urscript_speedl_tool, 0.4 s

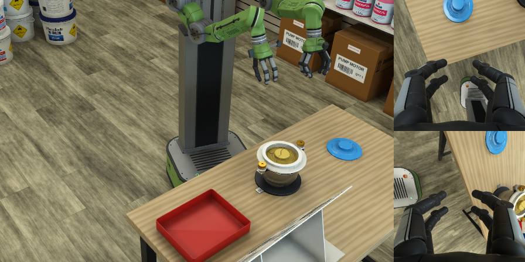R 304 1002 1683, 26 93 -25, 28 -32 -91, 47, tips 18 -32 146, 18 32 147, -18 32 147, -18 -32 147. L 509 1000 1733, 13 95 -30, -94 3 -33, 47, tips 18 32 147, 18 -31 146, -18 -31 146, -18 31 146. Base. Camera 2049, 1 60 80, 100 -2 0

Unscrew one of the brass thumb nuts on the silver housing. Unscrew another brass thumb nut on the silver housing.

speedl(in_tool([-0.001, 0.001, 0.001, 0.00, 0.00, 0.00]), a=5) # right
rq_move(159) # right
set_thumb([0.000, 0.000, 0.000]) # right
set_index([0.000, 0.000, 0.000]) # right
set_middle([0.000, 0.000, 0.000]) # right
set_ring([0.000, 0.000, 0.000]) # right
speedl(in_tool([0.001, 0.001, 0.001, 0.00, 0.00, 0.00]), a=5) # left
rq_move(158) # left
set_thumb([0.000, 0.000, 0.000]) # left
set_index([0.000, 0.000, 0.000]) # left
set_middle([0.000, 0.000, 0.000]) # left
set_ring([0.000, 0.000, 0.000]) # left
set_base([0.136, -0.172, 0.137])
